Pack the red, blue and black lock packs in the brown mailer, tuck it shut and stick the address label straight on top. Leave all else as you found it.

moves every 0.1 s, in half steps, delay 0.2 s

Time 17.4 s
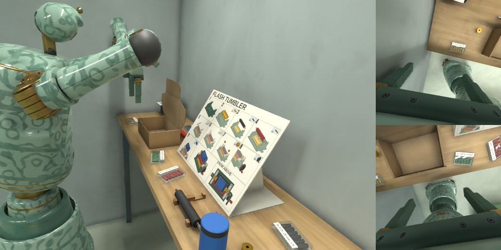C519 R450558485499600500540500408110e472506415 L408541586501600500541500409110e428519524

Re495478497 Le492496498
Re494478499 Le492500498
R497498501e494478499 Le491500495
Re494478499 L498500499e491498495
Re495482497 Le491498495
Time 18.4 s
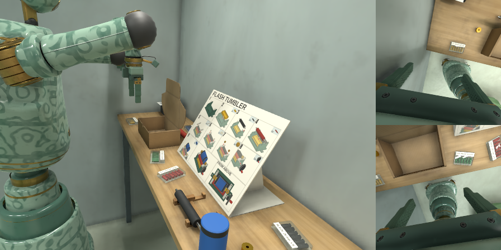C519 R450558485500600500540500408110e468494415 L408541586501600500541499409110e423518522

Re494480499 Le486498497
Re494482499 Le486498497
Re496484500 Le484500496
R500498500502500501500e493482501 L499498497e481500497
Re493480501 Le481500497
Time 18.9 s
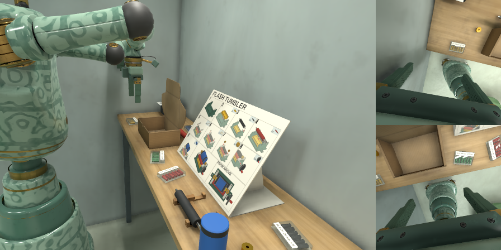C519 R450558485500600500540500408110e466489416 L408541586501600500541500409110e419518521

Re494482504 L498500499e481498497
R498498499e494482504 Le480498499
Re494484504 L498498499e480498499
Re494488504 Le482500500
Re496488504 Le485500499
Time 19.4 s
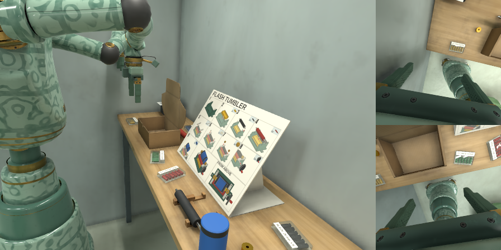C519 R450558485499600501540501408110e465484416 L408541586500600500541500409110e413517520

Re496488503 L498500499e487498500
Re496490503 L498500499498500499500e487498500
R498496499e496490503 L498498499e487498500
Re496492503 Le489498499
Re496494503 Le492498498
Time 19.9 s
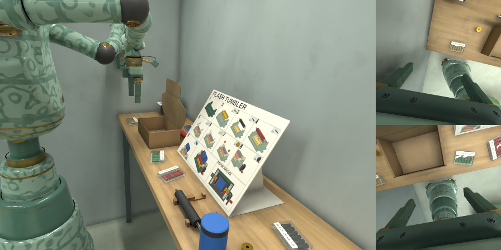C519 R450558485499600501540501408110e463481417 L408541586501600500541499409110e409517520

R500498500
Re497496501 Le494500499
hold
hold
hold
